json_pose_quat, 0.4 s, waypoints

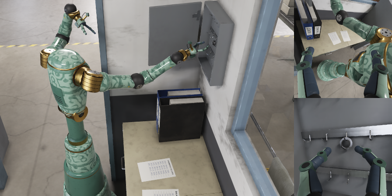R 594 -459 717, 80 -50 33, -53 -85 0, 35, tips 0 -23 96, 0 23 96. L 244 69 746, 2 -82 -58, -88 -28 37, 83, tips 0 50 96, 0 -49 97. Camera -790 -1164 1519, 62 49 -61, 63 -78 1
{"right": {"position": [0.594, -0.459, 0.717], "rotation": [0.225, 0.558, -0.159, 0.783], "gripper": 0.035, "thumb": [0.000, -0.023, 0.096], "index": [0.000, 0.023, 0.096]}, "left": {"position": [0.244, 0.069, 0.746], "rotation": [0.390, 0.763, -0.455, 0.244], "gripper": 0.083, "thumb": [0.000, 0.050, 0.096], "index": [0.000, -0.049, 0.097]}}

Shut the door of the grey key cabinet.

{"right": {"position": [0.496, -0.366, 0.744], "rotation": [0.144, 0.645, -0.133, 0.739], "thumb": [0.000, -0.024, 0.096], "index": [0.000, 0.022, 0.096]}}
